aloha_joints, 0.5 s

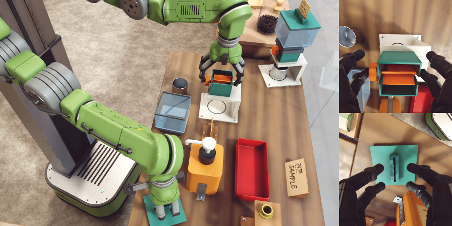R joints 8 16 57 24 140 119 -1, 602 -272 61, 0 0 -100, -67 74 0, 38, tips 18 -27 147, 18 27 146, -18 27 146, -18 -27 146. L joints -6 17 59 33 121 143 -34, 595 155 139, -3 6 -100, 96 28 -1, 103, tips 18 60 147, 18 -60 147, -18 -53 148, -18 52 148. Torso joints 819. Base. Camera 746 -523 817, -27 55 -79, 90 44 0
[-0.108, 0.292, 1.034, 0.570, 2.108, 2.489, -0.600, 0.82, 0.018, 0.060, 0.147, 0.018, -0.060, 0.147, -0.018, -0.053, 0.148, -0.018, 0.052, 0.148, 0.144, 0.271, 0.989, 0.423, 2.445, 2.068, -0.009, 0.30, 0.018, -0.027, 0.147, 0.018, 0.027, 0.146, -0.018, 0.027, 0.146, -0.018, -0.027, 0.146, 0.819, 0.000, 0.000, 0.000]

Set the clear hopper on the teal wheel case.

[-0.109, 0.295, 1.066, 0.548, 2.086, 2.518, -0.622, 0.83, 0.018, 0.060, 0.147, 0.018, -0.061, 0.146, -0.018, -0.060, 0.147, -0.018, 0.060, 0.147, 0.143, 0.297, 0.881, 0.439, 2.493, 1.968, 0.054, 0.19, 0.018, -0.018, 0.147, 0.018, 0.018, 0.146, -0.018, 0.018, 0.146, -0.018, -0.018, 0.146, 0.819, 0.000, 0.000, 0.000]
